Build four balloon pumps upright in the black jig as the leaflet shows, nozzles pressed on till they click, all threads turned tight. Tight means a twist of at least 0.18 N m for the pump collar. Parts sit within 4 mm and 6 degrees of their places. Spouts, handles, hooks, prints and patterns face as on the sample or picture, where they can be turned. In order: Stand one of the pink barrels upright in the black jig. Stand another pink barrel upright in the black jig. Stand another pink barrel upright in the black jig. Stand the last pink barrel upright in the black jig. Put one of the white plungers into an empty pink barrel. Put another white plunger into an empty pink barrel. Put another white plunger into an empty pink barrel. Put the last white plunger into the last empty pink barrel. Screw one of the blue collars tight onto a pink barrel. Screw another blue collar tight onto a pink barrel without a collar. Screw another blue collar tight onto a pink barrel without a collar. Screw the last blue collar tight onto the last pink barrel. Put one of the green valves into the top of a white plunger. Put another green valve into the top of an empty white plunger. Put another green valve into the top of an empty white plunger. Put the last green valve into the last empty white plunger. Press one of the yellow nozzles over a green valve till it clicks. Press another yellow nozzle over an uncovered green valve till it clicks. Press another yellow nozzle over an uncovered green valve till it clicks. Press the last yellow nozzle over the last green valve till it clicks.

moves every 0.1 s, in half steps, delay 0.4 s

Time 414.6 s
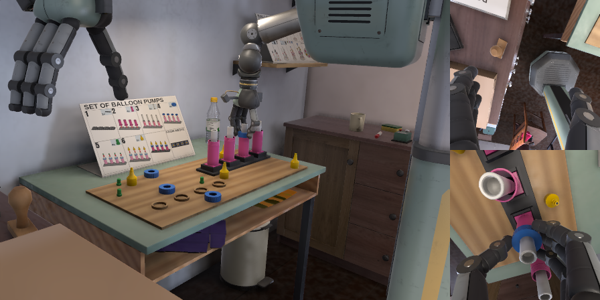C515 R518572573499600500447499585036t500475644i523518645m500529647r477518645e586470565 L454520379500600500547500588126t500576645i523426647m500426647r477426647e472437310

hold
Rt500499500i500502500m500501500r500501500
Ri500503500m500501500r500501500
Rt500495500i500508501m500505500r500505500
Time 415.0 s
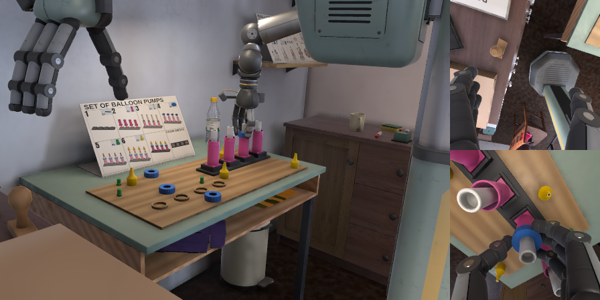C515 R518572573498600500478499597038t500474645i523518645m500530647r477519645e586471565 L454520379500600500547500588126t500576645i523426647m500426647r477426647e472437310

Rt500492500i500514501m500506499r500511501
R500498500500492500500t500492500i500511501m500504499
R500498500500470500500t500496500i500506501m500500499r500508501e492490502
R500498500501446502500t500499500m500498500
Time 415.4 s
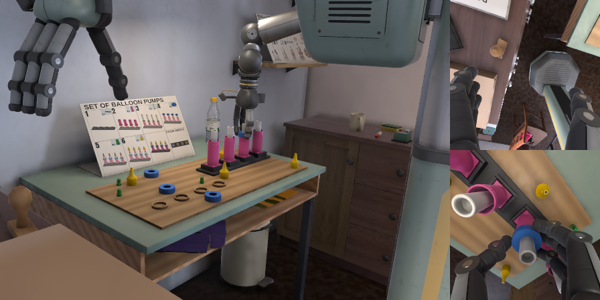C515 R518572573498600500481499598041t500473645i523520645m500531647r477520645e586471565 L454520379500600500547500588126t500576645i523426647m500426647r477426647e472437309

R502496499501424502500m500497500
R504498498502412499500
R502498499502408499500
R499498498502406499500
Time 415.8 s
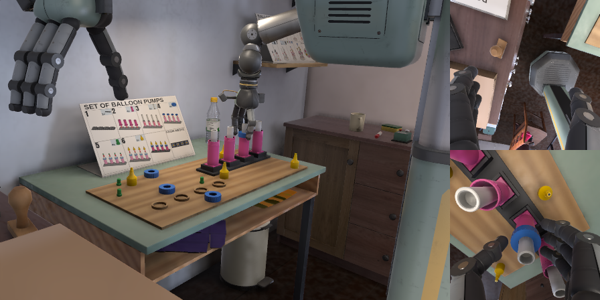C515 R518572574498600500465499594051t500466645i523531646m500535646r477530646e586470565 L454520379500600500547500588126t500576645i523426647m500426647r477426647e472437309

R500498500500406500500
R502498499500404500500
R502498499503406501500e492492502
R502500499503406501500
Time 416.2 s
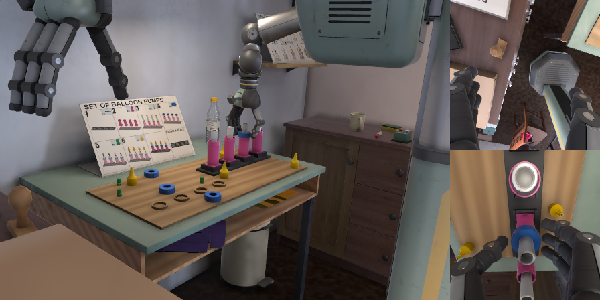C515 R518572574498600500415498552049t500466645i523531647m500533646r477531646e586469565 L454520379500600500547500588126t500576645i523426647m500426647r477426647e472437309

R502498499502406499500
R502498499502406499500
R500498500502404499500
R502498499500412500500t500502500i500497500m500498500r500498500e494492501
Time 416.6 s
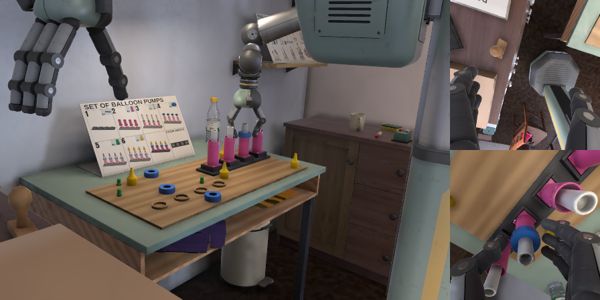C515 R518572574498600500402498482049t500466645i523531647m500533646r477531646e585468565 L454520379500600500547500588126t500576645i523426647m500426647r477426647e472437309

R501498497500426500500t500506500i500494500m500494500r500494500
R501498497502446499500t500509500i500491500m500491500r500491500
R502500499502474499500t500511500i500489500m500489500r500489500
R502498499500494500500i500495500r500490500
